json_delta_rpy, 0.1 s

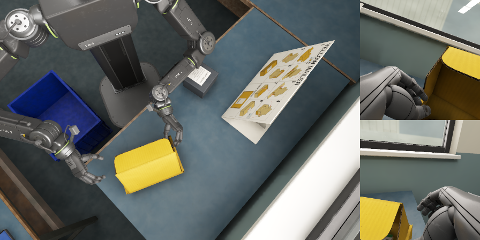R 543 -189 213, 26 57 -78, 96 -23 15, 52, tips 12 7 105, 18 72 105, 4 72 105, -10 72 102, -23 74 92. L 549 61 113, 70 -57 -43, -68 -71 -18, 7, tips 13 -30 104, 18 -49 105, 3 -49 105, -11 -49 102, -23 -51 92. Base. Camera 704 26 1045, -24 11 -96, 41 91 1

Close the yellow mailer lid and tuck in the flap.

{"right": {"position": {"x": 0.8, "y": 22.9, "z": -0.9}, "rotation": {"roll": -2.3, "pitch": -0.4, "yaw": 2.9}}}
